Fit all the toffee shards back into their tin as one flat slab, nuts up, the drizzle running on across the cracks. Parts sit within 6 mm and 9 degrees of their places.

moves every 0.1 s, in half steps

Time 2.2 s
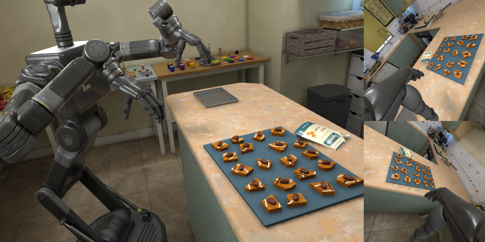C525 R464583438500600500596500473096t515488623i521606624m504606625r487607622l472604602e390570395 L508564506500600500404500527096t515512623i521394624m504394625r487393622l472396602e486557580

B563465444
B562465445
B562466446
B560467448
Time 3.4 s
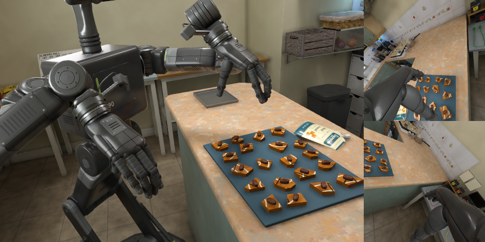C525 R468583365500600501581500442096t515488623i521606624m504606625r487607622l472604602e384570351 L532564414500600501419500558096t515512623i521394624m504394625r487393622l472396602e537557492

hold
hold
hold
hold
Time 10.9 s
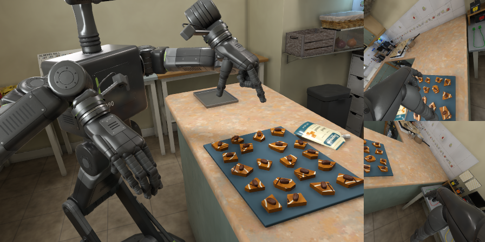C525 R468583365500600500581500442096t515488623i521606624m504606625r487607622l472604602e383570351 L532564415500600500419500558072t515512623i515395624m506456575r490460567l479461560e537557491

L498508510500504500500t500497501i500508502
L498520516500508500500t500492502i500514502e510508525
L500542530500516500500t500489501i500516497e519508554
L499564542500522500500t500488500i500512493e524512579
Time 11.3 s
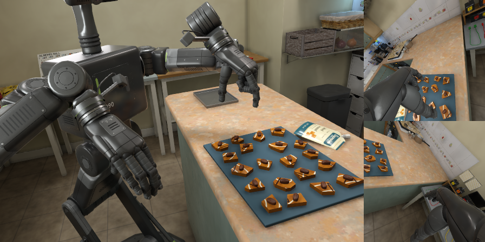C525 R468583365500600500581500442096t515488623i521606624m504606625r487607622l472604602e383570351 L532569418500600500423500564053t515502625i515412623m506456575r490460567l479461560e539558496

L498588559500532500500t500491498i500510486e523538600
L497608567499538502500t500491493i501511486e516564612
L497616573499542502500t500488485i501510490
L497622573499542502500t500489485i501509496e492586621
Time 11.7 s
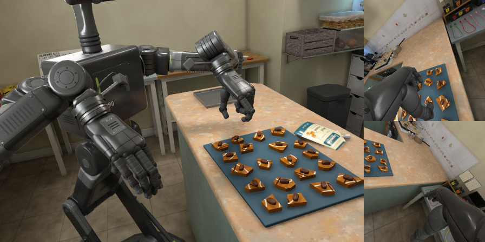C525 R468583365500600500581500442096t515488623i521606624m504606625r487607622l472604602e383570351 L531590430500600500441500581032t516488614i516425608m506456575r490460567l479461560e542568517

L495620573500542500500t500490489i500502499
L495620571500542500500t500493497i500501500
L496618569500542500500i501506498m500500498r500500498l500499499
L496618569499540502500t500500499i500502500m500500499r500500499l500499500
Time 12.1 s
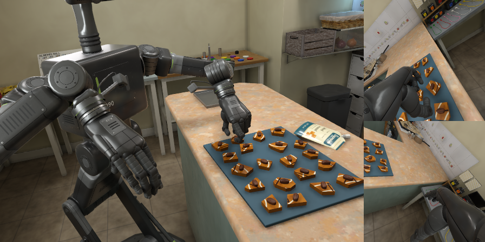C525 R468583365500600500581500442096t515488623i521606624m504606625r487607622l472604602e383570351 L530613443500600501466500594021t516479608i517431607m506456574r490460566l479461559e537581539

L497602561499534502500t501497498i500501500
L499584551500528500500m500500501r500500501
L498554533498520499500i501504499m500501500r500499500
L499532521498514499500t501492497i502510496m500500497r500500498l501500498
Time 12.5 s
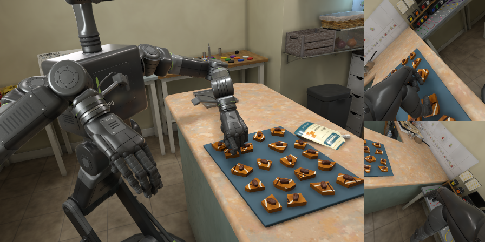C525 R468583366500600500581500442096t515488623i521606624m504606625r487607622l472604602e383570351 L530628452500600500483500599017t517476606i517432607m506457574r490460566l478460559e532584553

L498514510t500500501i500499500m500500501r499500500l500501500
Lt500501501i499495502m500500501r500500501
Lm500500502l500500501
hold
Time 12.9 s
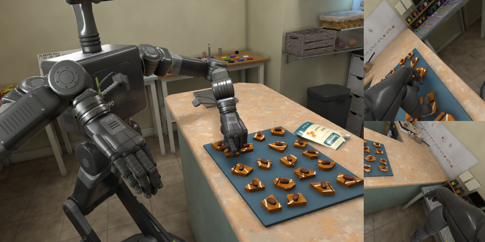C525 R468583366500600500581500442096t515488623i521606624m504606625r487607622l472604602e383570351 L530630453500600500485500599017t517476606i517430608m506457574r490460566l479461559e531584555

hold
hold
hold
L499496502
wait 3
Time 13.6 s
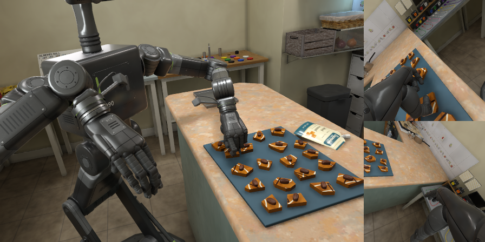C525 R468583366500600500581500442096t515488623i521606624m504606625r487607622l472604602e383570351 L530629453500600500485500599018t517476606i517430608m506457574r490460566l479461559e531584555

L502496507
L505492515
L511494528
L514498537500498500500
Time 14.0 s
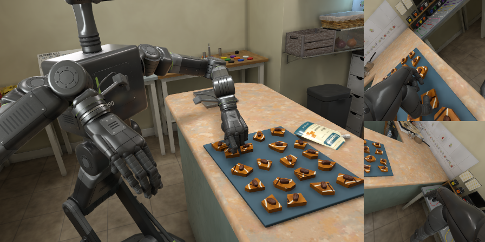C525 R468583365500600500581500442096t515488623i521606624m504606625r487607622l472604602e383570351 L531628456500600500485500599018t517476606i517430608m506457574r490460566l479461559e530582558

L513506535
L507508522
L502508507
hold
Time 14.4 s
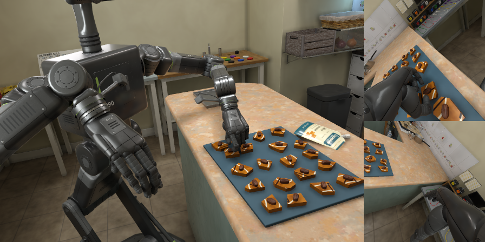C525 R468583366500600500581500442096t515488623i521606624m504606625r487607622l472604602e383570351 L533630460500600500484500599018t517476606i517430608m506457574r490460566l479461559e528581562

L500500500
hold
hold
L500510500t501495500i501505500
L501520498502500501500
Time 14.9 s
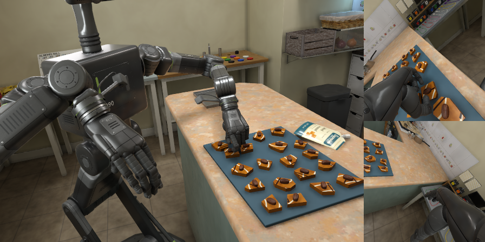C525 R468583366500600500581500442096t515488623i521606624m504606625r487607622l472604602e383570351 L533630460500600500484500599016t517475606i517431608m506457574r490460566l479461559e528581562

L501520498i500505500
L503510499i500505500
Lt500499500i500505500
Lt500498500i501505500
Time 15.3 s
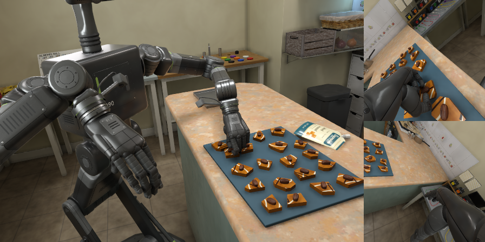C525 R468583366500600500581500442096t515488623i521606624m504606625r487607622l472604602e383570351 L533633459500600501484499599008t518471606i518437608m506457574r490460566l479461559e528582561

Lt500497500i501505500
Lt500496500i501505500
Li501505500
Lt500501499i500501499
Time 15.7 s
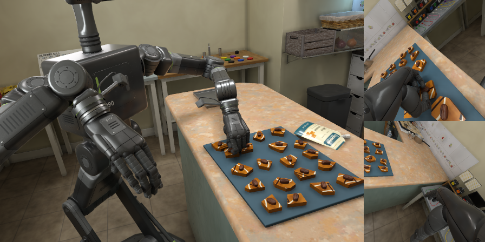C525 R468583366500600500581500442096t515488623i521606624m504606625r487607622l472604602e383570351 L533633460500600500484499599003t518468607i519442609m506457574r490460566l479461559e528582561

Lt500498498i500503497m500500499r500500499l500500499
L499494502t501495497i501506496m500500497r500500497l500500497
L497482501t501492497i501506497l501500497
L507466511500498500500t500494497m500500497r500500497
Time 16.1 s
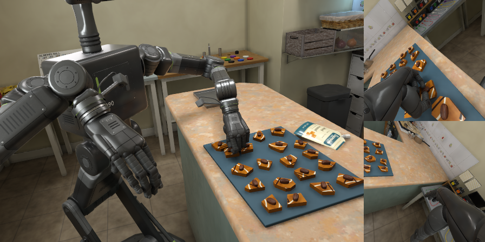C525 R468583366500600500581500442096t515488623i521606624m504606625r487607622l472604602e383570351 L533632460500600501484499599002t518467606i519442608m506457572r490460564l479461557e528582561

L521454531t500493497i501509496m500500497r500500497l501499498
L541456562500496500500m500500497l500500498
L558464591t500495498i501507497m500500497r500500497l500500498
L568480612500496500500t500495497m500500497l500500498
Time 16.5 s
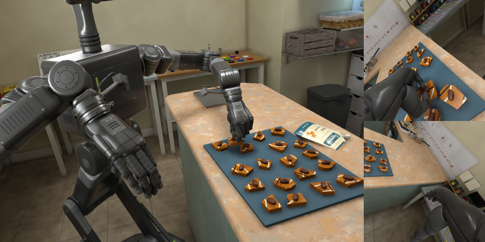C525 R468583365500600500581500442096t515488623i521606624m504606625r487607622l472604602e383570351 L540625469500600501482499598002t518467607i518443609m506457568r491460561l479460555e525574570

L572490624500494500500m500500497r500500497l500499498
L569498627500494500500m500500497l500499498
L566498628500494500500
L560498628500496500500m500499498r499499499l500499498
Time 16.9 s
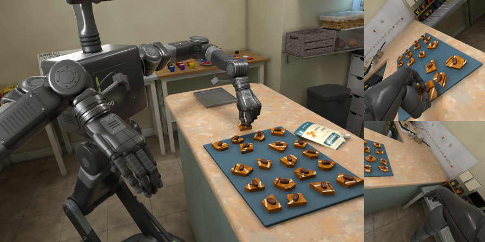C525 R468583366500600500581500442096t515488623i521606624m504606625r487607622l472604602e383570351 L553624494500600500478500598002t518467607i518443609m506457564r491460558l479459552e514560584

L554498632500494500500
L542498635e446448536
L535498638500494500500m500499499r500499499
L524498639500496500500
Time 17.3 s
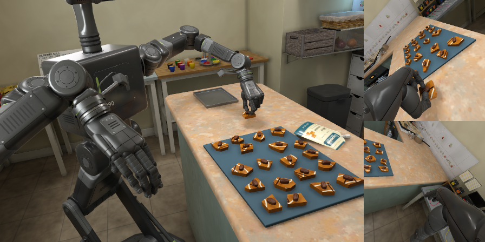C525 R468583366500600500581500442096t515488623i521606624m504606625r487607622l472604602e383570351 L562624520500600500475500597003t518467607i518443609m506455563r490459557l478459551e504549591

L516500642502494501500
L505498643502496501500r500498499
L497498642500494500500
L490498639
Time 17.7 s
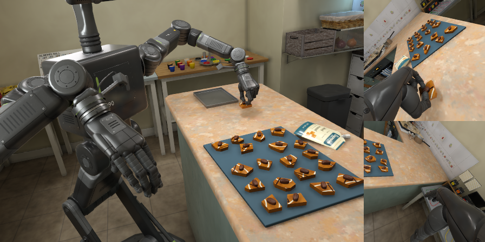C525 R468583366500600500581500442096t515488623i521606624m504606625r487607622l472604602e383570351 L563624548500600500471500596003t518467607i518443609m506455562r490457556l478459551e494543596

L483500639500496500500
L478500637502496501500
L474500635502494501500e460514517
L474504625e462532518
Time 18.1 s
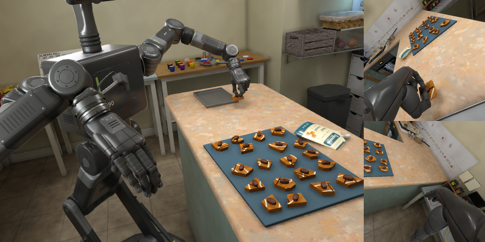C525 R468583366500600500581500442096t515488623i521606624m504606625r487607622l472604602e383570351 L560624574500600500468500595003t518467607i518443609m506455562r490457556l478459551e486543599

L475508608502496501500i502508496e471536515
L482514579t500493496i502508495e484532509
L489516547502498501500i502509495e490524505
L496512518
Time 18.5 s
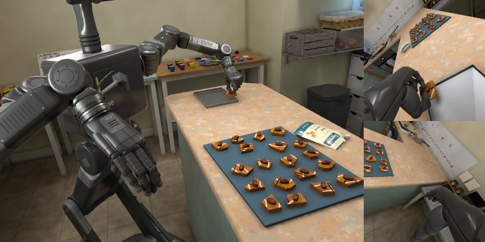C525 R468583366500600500581500442096t515488623i521606624m504606625r487607622l472604602e383570351 L556627592500600500466500594003t518467607i519443609m506455562r490457556l478459551e482549601

L499506504
hold
hold
hold
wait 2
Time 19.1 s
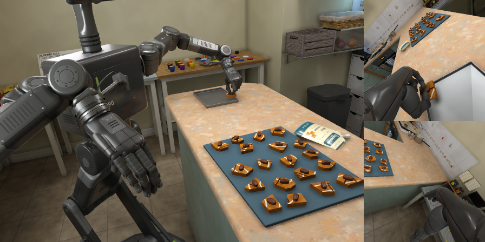C525 R468583366500600500581500442096t515488623i521606624m504606625r487607622l472604602e383570351 L555628592500600500466500594003t518467607i519443609m506455562r490457556l478459551e482550601

L502496494
hold
hold
hold
L501508496500498500500
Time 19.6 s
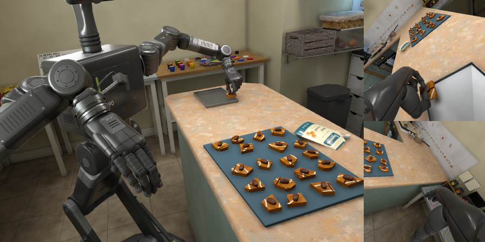C525 R468583366500600500581500442096t515488623i521606624m504606625r487607622l472604602e383570351 L556628592500600500466500594003t518467607i519443609m506455562r490457556l478459551e482550601

L504520495
L504526495
L504522495e504516499
L504518495e500518500
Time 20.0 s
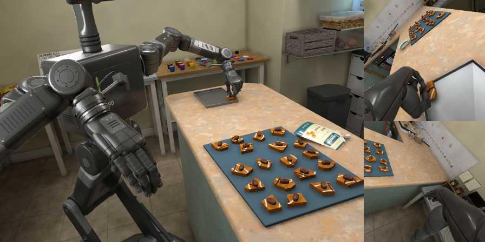C525 R468583366500600500581500442096t515488623i521606624m504606625r487607622l472604602e383570351 L556632592500600500465500594003t518467607i519443609m506455562r490457556l478459551e484552601

L504512495e500516500
L503508497
L501504496
L501500496
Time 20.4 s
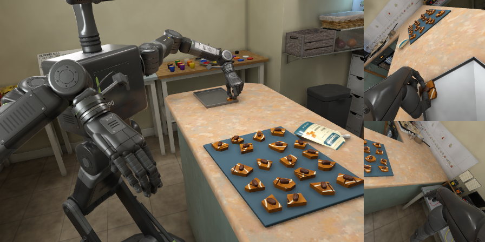C525 R468583366500600500581500442096t515488623i521606624m504606625r487607622l472604602e383570351 L557634592500600500465500594003t518467607i519443609m506455562r490457556l478459551e484554601

hold
hold
L501500498t500496498i500505497
Lt500501500i500501500
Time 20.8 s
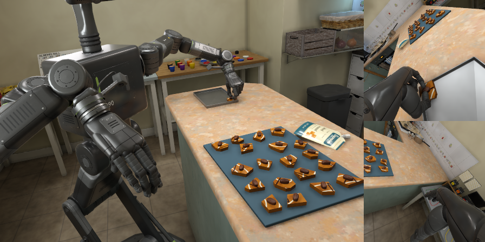C525 R468583366500600500581500442096t515488623i521606624m504606625r487607622l472604602e383570351 L557635591500600500465500594003t518467607i519443609m506455562r490457556l478459551e484554601

Li500499500
L501498496t500502500i500498500
L501496498t500503500i500497500
L501492498t500503501i500497500
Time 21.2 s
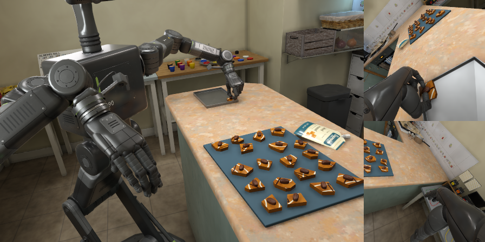C525 R468583366500600500581500442096t515488623i521606624m504606625r487607622l472604602e383570351 L557634591500600500465500594007t518470607i519440609m506455562r490457556l478459551e484554600

L499480497t499508500i499491500m500501504r500502504l500501503
L501468492t499508500i498490499m500502507r500501503
L505460474500498500500t499504500m500502507r500502507l501502506
L514460450500496500500t500500499m500500506r500501504l500501503
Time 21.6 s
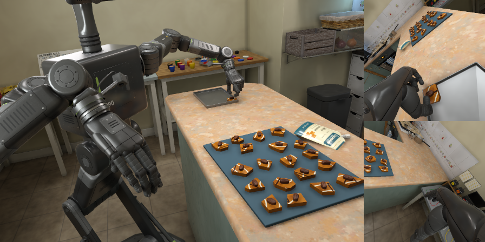C525 R468583366500600500581500442096t515488623i521606624m504606625r487607622l472604602e383570351 L557629589500600500464500593018t517477607i517430608m506457570r490459561l479461555e483553601

L525468413500492500500m500500505r500500504
L534476385500490500500r500500502l500500502
L539486365500486500500m500500502r500500502
L540494361500482500500r500500502
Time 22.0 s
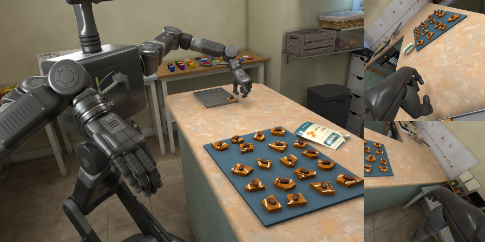C525 R468583366500600500581500442096t515488623i521606624m504606625r487607622l472604602e383570351 L564625568500600500457500590018t517476606i517430608m506457574r490459564l478461558e485550600

L539498359498478499500r500500502l501500502
L538498361498474499500r500501501
L538498361500472500500
L539498365500470500500
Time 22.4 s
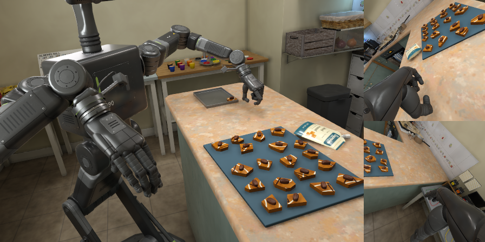C525 R468583366500600500581500442096t515488623i521606624m504606625r487607622l472604602e383570351 L571625542499600500443499582018t517476606i517430608m506457574r490460566l479461559e494549596

L531496386499472497500
L524496411499476497500
L519496430500480500500
L520498428500480500500
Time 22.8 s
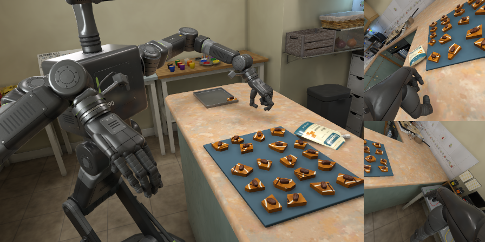C525 R468583366500600500581500442096t515488623i521606624m504606625r487607622l472604602e383570351 L576625524500600500431500573018t517476606i517430608m506457574r490460566l479461559e504552592

L527500410500472500500
L532500384500462500500
L537498369500454500500
L539496365500450500500
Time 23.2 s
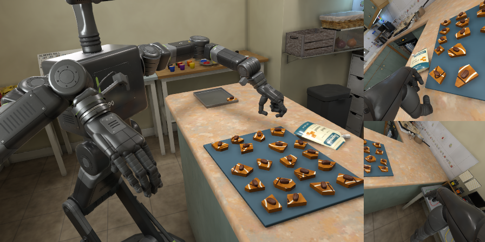C525 R468583366500600500581500442096t515488623i521606624m504606625r487607622l472604602e383570351 L582625503499600500416499554018t517476606i517430608m506457574r490460566l479461559e516561582

L540496368501448498500
L537498369501448498500e580556380
L535500374501446498500e571548369
L532504382501446498500e561538361
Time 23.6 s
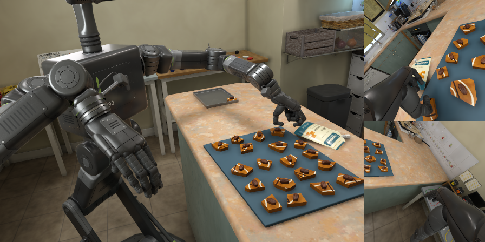C525 R468583366500600500581500442096t515488623i521606624m504606625r487607622l472604602e383570351 L590625478500600500402500522018t517476606i517430608m506457574r490460566l479461559e532572560

L528510400500452500500
L521516418500460500500
L512520449500474500500
L505520474501486498500
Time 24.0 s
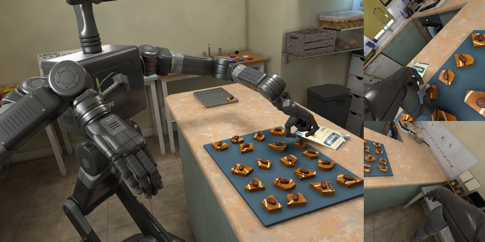C525 R468583365500600500581500442096t515488623i521606624m504606625r487607622l472604602e383570351 L594629464499600500400499498018t517476606i517430608m506457574r490460566l479461559e539578538

L502514494
hold
hold
hold
L499498502
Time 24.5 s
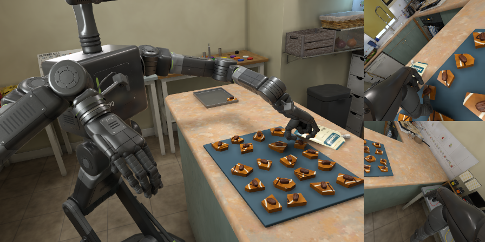C525 R468583366500600500581500442096t515488623i521606624m504606625r487607622l472604602e383570351 L594630463500600500400500497018t517476606i517430608m506457574r490460566l479461559e539579536

hold
L499498504
L497498508
hold
hold
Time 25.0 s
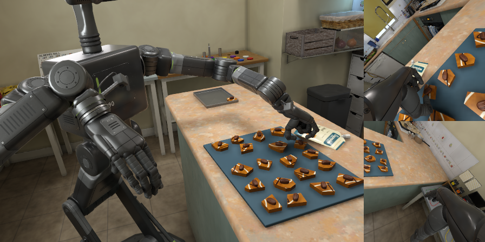C525 R468583365500600500581500442096t515488623i521606624m504606625r487607622l472604602e383570351 L594630464500600500400500497018t517476606i517430608m506457574r490460566l479461559e539579537

hold
L498508499t500499500i500501500
L501518498t500495500i500505500
L499518497
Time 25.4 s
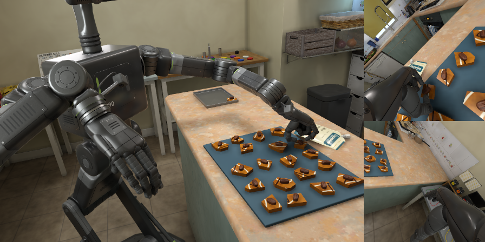C525 R468583365500600500581500442096t515488623i521606624m504606625r487607622l472604602e383570351 L594633464500600500400500497014t517473606i517433608m506457574r490460566l479461559e538580537

L500508500i501505500
Li500505500
Lt500499500i500505500
Lt500498500i500505500
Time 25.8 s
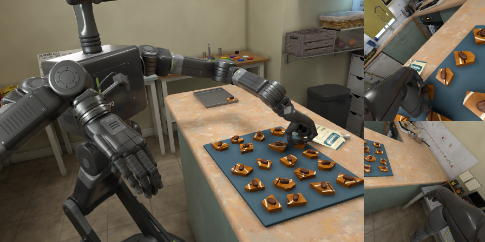C525 R468583365500600500581500442096t515488623i521606624m504606625r487607622l472604602e383570351 L594633464500600500400500497008t517471606i518438608m506457574r490460566l479461559e538580536

Lt500497500i501505500
Lt500496500i501505500
Li501505500
Lt500501500i500501499
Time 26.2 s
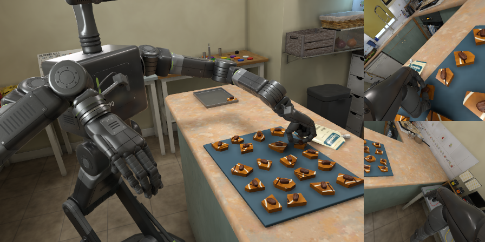C525 R468583365500600500581500442096t515488623i521606624m504606625r487607622l472604602e383570351 L594633463500600500400500497003t517468607i519443609m506457574r490460566l479461559e538580536

L497492501t501498498i501503497m500500499r500500499l500500499
L497480501t501494497i501506496m500500497r500500497l500500497
L492464516500496500500t501492497i501507497
L482452544500490500500m500500497r500500497l501500497
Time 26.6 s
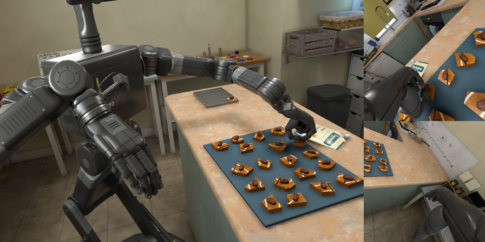C525 R468583365500600500581500442096t515488623i521606624m504606625r487607622l472604602e383570351 L594629465500600500400500496002t518467607i519443608m506457571r490460563l479461557e538579537

L468454582500484500500t500492496i501509496m500500497r500500497
L456466616500478500500m500500497r500500497l501499498e476470600
L447484638500474500500i502509495m500500497r500500497l500500498
L443492643500472500500
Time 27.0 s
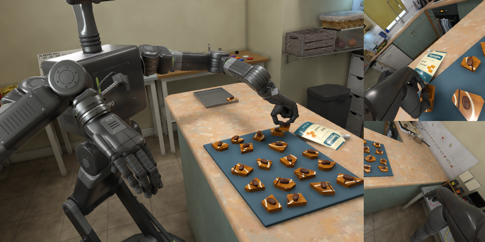C525 R468583366500600500581500442096t515488623i521606624m504606625r487607622l472604602e383570351 L585624487501600500402501481002t518467607i518443609m506456567r491460560l479460554e534574554

L443498645501472503500m500500497r500499497l500500498
L443500643501474503500
L443500643499472502500m500500497l500499498
L443500643500472500500m500499498r499499499
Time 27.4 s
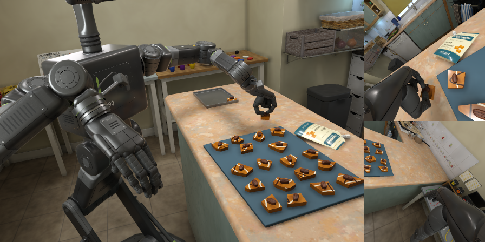C525 R468583366500600500581500442096t515488623i521606624m504606625r487607622l472604602e383570351 L574624514500600500407500464002t518467607i519443609m506456564r491459557l479460552e522567575

L442498643500472500500
L443498643502472501500
L445498640501472503500m500499499r500499499l500499499e406424566
L445498640501472503500e401426555
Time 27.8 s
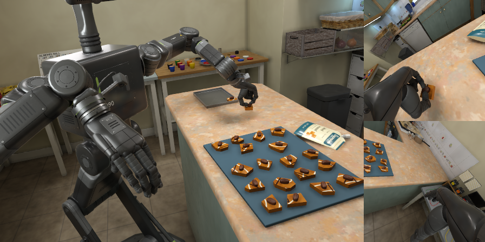C525 R468583366500600500581500442096t515488623i521606624m504606625r487607622l472604602e383570351 L563624541500600500415500447003t518467607i519443609m506455563r490458556l478459551e505552591

L446498638499474502500
L445496640500474500500
L444498641502472501500
L445500640502472501500
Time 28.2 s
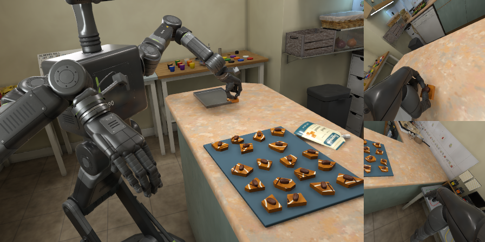C525 R468583366500600500581500442096t515488623i521606624m504606625r487607622l472604602e383570351 L553624569500600500426500433003t518467607i519443609m506455563r490458556l478458551e485538598

L452504627500474500500
L458510610500478500500e437472505
L468516582502484501500
L481520551502490501500
